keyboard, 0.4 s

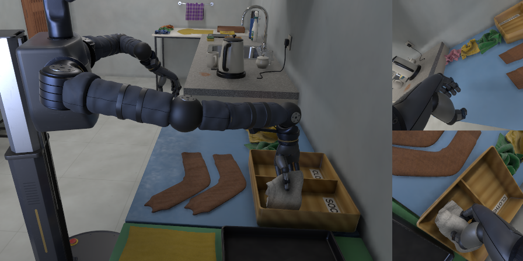R 283 564 789, 11 73 -67, 6 67 74, 8, tips 17 37 123, 21 60 125, 4 60 125, -12 56 122, -28 57 109. L -108 464 1310, 0 100 0, -92 0 -39, 40, tips 15 -19 125, 21 -74 125, 4 -74 126, -12 -75 122, -27 -77 109. Base. Camera 670, 1 43 90, 100 -2 0

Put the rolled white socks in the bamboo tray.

R> a1 f23 w1 k1 x8
